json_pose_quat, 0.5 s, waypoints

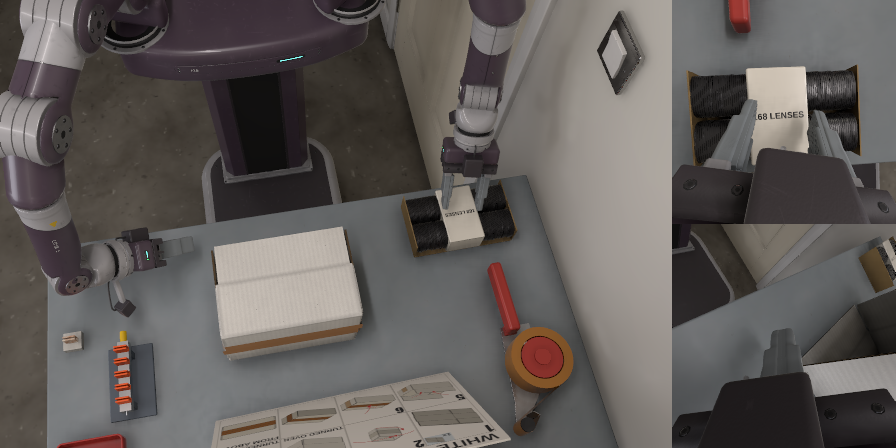R 376 -169 69, -31 76 -57, 36 65 68, 0. L 384 351 89, 49 -11 -87, -21 -98 0, 52. Base. Camera 895 4 1205, -41 9 -91, 18 98 1
{"right": {"position": [0.376, -0.169, 0.069], "rotation": [0.223, -0.098, -0.879, -0.409], "gripper": 0.000}, "left": {"position": [0.384, 0.351, 0.089], "rotation": [0.028, 0.961, -0.100, 0.256], "gripper": 0.052}, "base": [0.000, 0.000, 0.000]}

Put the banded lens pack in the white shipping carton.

{"left": {"position": [0.386, 0.350, 0.063]}}
